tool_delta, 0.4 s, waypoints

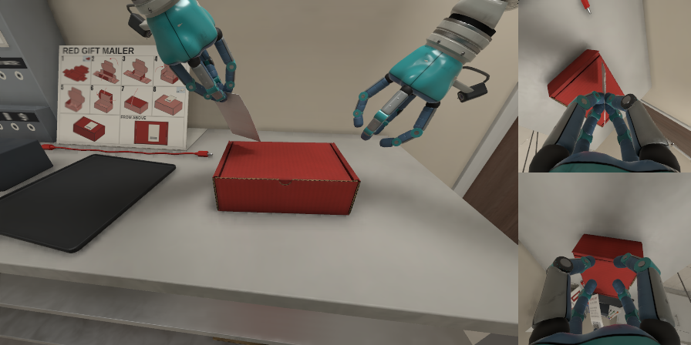R 197 119 332, -37 91 21, -67 -11 -73, 40, tips 0 -27 123, 26 0 123, 0 27 123, -26 0 123. L -63 59 346, 33 83 45, -22 -40 89, 0, tips 0 6 123, 6 0 123, 0 -6 123, -7 0 122. Base. Head 6 32. Camera 1055, 0 52 85, 100 0 0

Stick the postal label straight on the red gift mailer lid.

R500501500502500500499t500500500i500500500m500500499r500500500 L417457543460503466500t500488493i478501484m500518488r515501491 B500500500
